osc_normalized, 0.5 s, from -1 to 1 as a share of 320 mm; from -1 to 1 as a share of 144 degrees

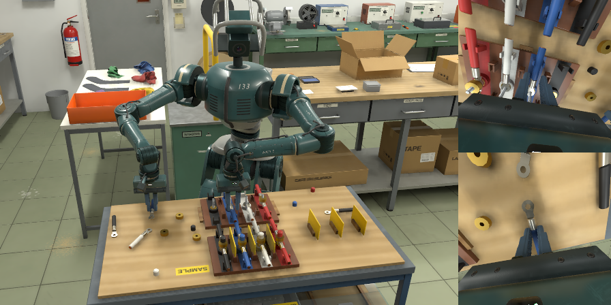R 539 -130 42, 0 0 -100, 46 -89 0, 13. L 469 152 72, 0 -2 -100, 53 -85 2, 21. Base. Camera 1666 626 903, -83 -34 -44, -38 93 0

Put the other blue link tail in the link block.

[-0.217, 0.329, 0.152, 0.002, 0.001, 0.012, 0.86, 0.039, 0.333, 0.074, 0.001, 0.000, 0.200, 0.53, 0.000, 0.000, 0.000]
